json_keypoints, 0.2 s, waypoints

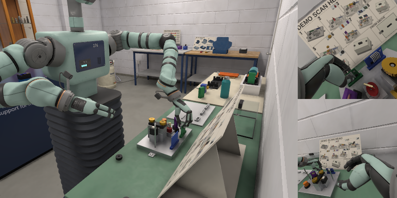R 388 -235 212, 14 81 -57, 98 -17 0, 35, tips 13 15 104, 20 63 105, 6 63 105. L 546 45 69, 1 -17 -99, -100 -1 -1, 5, tips 13 -31 103, 18 -48 105, 2 -49 105. Base. Camera 803 -643 469, -49 80 -36, 85 52 -2
{"right": {"points": [371.1, -331.7, 280.4, 360.8, -229.9, 211.9, 415.3, -239.6, 211.7], "thumb": [12.6, 15.0, 104.5], "index": [19.7, 63.0, 105.2], "middle": [5.5, 63.1, 105.1]}, "left": {"points": [544.5, 65.1, 187.6, 532.9, 44.8, 69.2, 558.2, 45.0, 69.4], "thumb": [12.9, -30.6, 103.4], "index": [17.9, -48.2, 105.0], "middle": [2.3, -48.9, 104.9]}, "base": [0.0, 0.0, 0.000]}

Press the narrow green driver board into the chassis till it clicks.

{"right": {"points": [372.1, -331.5, 280.2, 361.6, -229.7, 211.7, 416.3, -239.4, 211.4], "thumb": [12.8, 14.8, 104.5], "index": [19.7, 63.6, 105.3], "middle": [5.5, 63.0, 105.1]}, "left": {"points": [544.4, 65.8, 178.3, 534.8, 45.7, 59.9, 554.8, 45.8, 60.0], "thumb": [19.2, -67.4, 80.7], "index": [16.0, -21.3, 90.0], "middle": [3.9, -35.4, 98.2]}, "base": [-0.1, 0.0, 0.000]}
